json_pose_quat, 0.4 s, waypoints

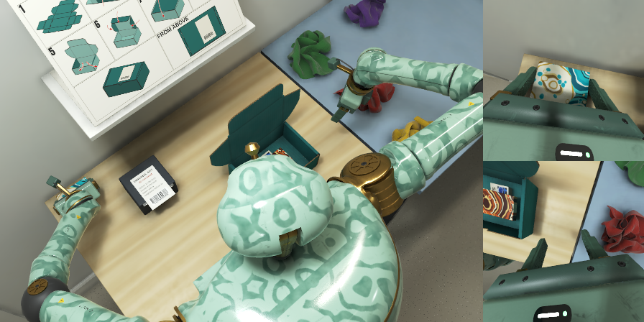R 332 -488 145, 20 12 -97, 45 -89 -2, 67. L 672 225 20, 67 -1 -74, -1 -100 0, 99. Base. Camera -66 166 1253, 36 -27 -89, -64 -77 -3
{"right": {"position": [0.332, -0.488, 0.145], "rotation": [0.037, -0.966, -0.229, -0.112], "gripper": 0.067}, "left": {"position": [0.672, 0.225, 0.020], "rotation": [0.001, 0.933, -0.006, 0.359], "gripper": 0.099}, "base": [0.000, 0.000, 0.000]}

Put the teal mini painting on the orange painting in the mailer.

{"right": {"position": [0.333, -0.488, 0.144]}, "left": {"position": [0.671, 0.225, 0.051], "rotation": [0.001, 0.934, -0.006, 0.356], "gripper": 0.097}}
